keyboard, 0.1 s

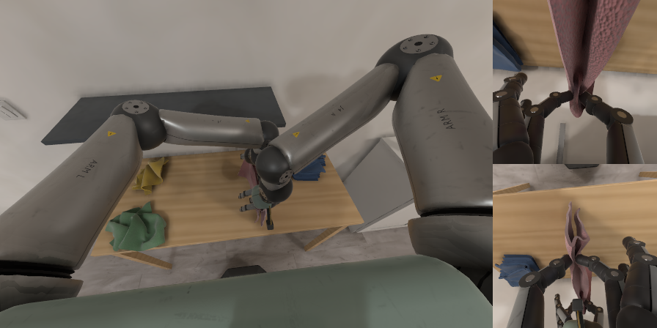R 59 553 260, -4 96 29, -99 0 -11, 3, tips 0 -12 143, 23 77 145, 0 8 144, -23 78 145. L 29 554 475, -8 77 64, -99 -1 -11, 5, tips 0 14 142, 23 -77 145, 0 -8 143, -23 -77 145. Base. Head -6 52. Camera 766, 0 79 61, 100 0 0

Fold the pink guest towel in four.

R> x3 L> x5
